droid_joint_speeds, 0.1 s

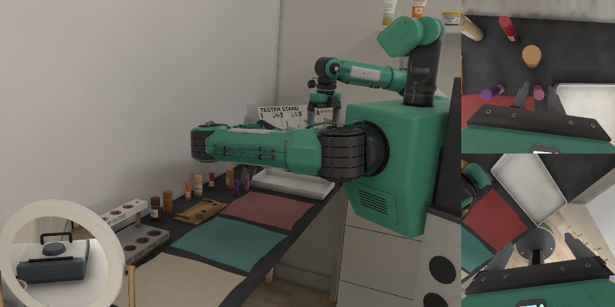R joints 108 37 -86 113 -71 98 -102, 486 -124 266, 0 0 -100, 0 -100 0, 110. L joints 84 21 -92 88 64 -85 89, 679 61 44, 32 11 -94, 33 -94 0, 38. Torso joints 535. Base. Camera -581 1009 567, 79 -55 -26, -56 -83 3

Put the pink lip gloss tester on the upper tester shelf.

[0.00, 0.00, 0.00, 0.00, 0.00, 0.00, 0.00, 0.00, -0.02, 0.01, 0.00, 0.03, -0.04, 0.03, 0.03, 0.66, 0.000, 0.000, 0.000, 0.00]
